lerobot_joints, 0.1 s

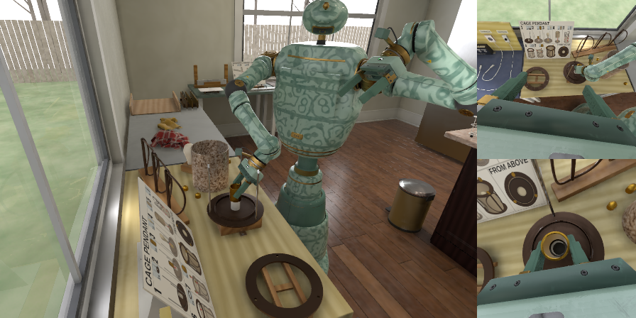R joints 82 -4 -122 71 -156 89 98, 530 -27 130, 54 -30 -79, -50 -87 0, 43. L joints 59 78 -19 126 -108 91 -25, 416 293 531, 59 -44 -68, -67 -73 -10, 110. Torso joints 426. Base. Camera 1169 539 698, -68 -58 -45, -66 75 2
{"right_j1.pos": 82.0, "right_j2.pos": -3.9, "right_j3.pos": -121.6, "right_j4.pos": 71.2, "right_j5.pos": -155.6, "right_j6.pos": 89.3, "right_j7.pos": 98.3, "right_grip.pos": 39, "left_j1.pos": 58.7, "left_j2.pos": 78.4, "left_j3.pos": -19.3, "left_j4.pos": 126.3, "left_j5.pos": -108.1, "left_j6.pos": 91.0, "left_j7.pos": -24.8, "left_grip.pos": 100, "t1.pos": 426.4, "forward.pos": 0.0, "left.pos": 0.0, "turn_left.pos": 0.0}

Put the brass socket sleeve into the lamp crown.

{"right_j1.pos": 81.1, "right_j2.pos": -4.3, "right_j3.pos": -121.8, "right_j4.pos": 70.1, "right_j5.pos": -155.8, "right_j6.pos": 88.7, "right_j7.pos": 98.4, "right_grip.pos": 30, "left_j1.pos": 58.7, "left_j2.pos": 78.4, "left_j3.pos": -19.3, "left_j4.pos": 126.3, "left_j5.pos": -108.1, "left_j6.pos": 91.0, "left_j7.pos": -24.8, "left_grip.pos": 100, "t1.pos": 426.5, "forward.pos": 0.0, "left.pos": 0.0, "turn_left.pos": 0.0}
